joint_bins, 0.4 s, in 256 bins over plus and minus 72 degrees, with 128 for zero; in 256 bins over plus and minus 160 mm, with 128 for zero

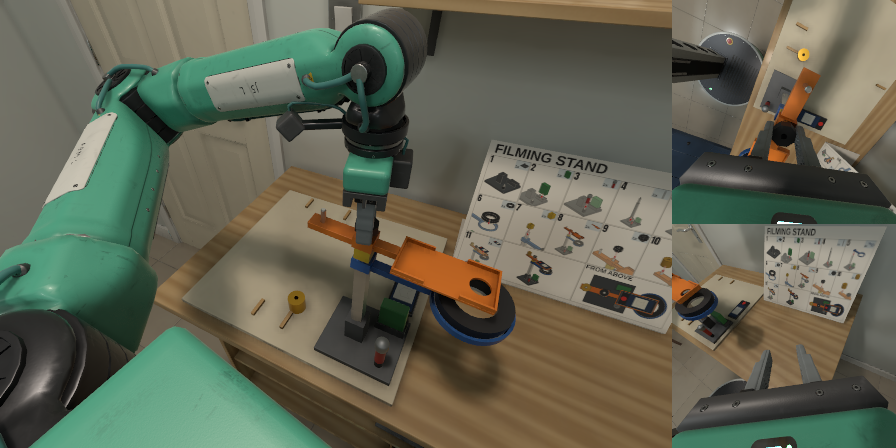R joints 58 98 -51 140 -81 40 -1, 441 -290 274, 55 56 -62, 71 -71 0, 36. L joints 98 49 -71 128 -70 106 -165, 409 193 304, -1 0 -100, 93 38 -1, 31. Torso joints 602. Base. Head 34 42. Camera 122 46 599, 61 42 -68, 56 -83 0

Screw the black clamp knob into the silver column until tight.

128 128 128 128 128 128 128 84 129 128 127 128 128 127 127 101 128 128 128 128 128 128
